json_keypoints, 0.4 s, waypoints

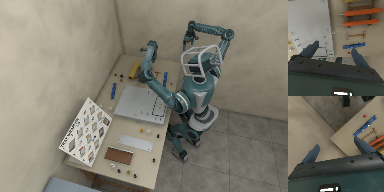R 358 -320 306, 0 0 -100, 0 100 0, 110. L 447 92 300, 8 7 -99, 20 -98 -6, 104. Base. Camera -370 909 1334, 47 -41 -78, -71 -71 -5
{"right": {"points": [358.3, -320.1, 426.4, 358.4, -385.0, 306.4, 358.5, -255.0, 306.5]}, "left": {"points": [436.8, 83.2, 419.2, 458.9, 31.5, 296.4, 434.1, 152.8, 303.4]}, "base": [0.0, 0.0, 0.000]}

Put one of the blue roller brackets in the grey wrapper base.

{"right": {"points": [358.5, -319.9, 426.7, 358.6, -384.9, 306.7, 358.6, -254.9, 306.7]}, "left": {"points": [511.0, 167.6, 330.1, 556.0, 130.0, 208.4, 506.7, 243.4, 218.4]}, "base": [0.0, 0.1, 0.000]}
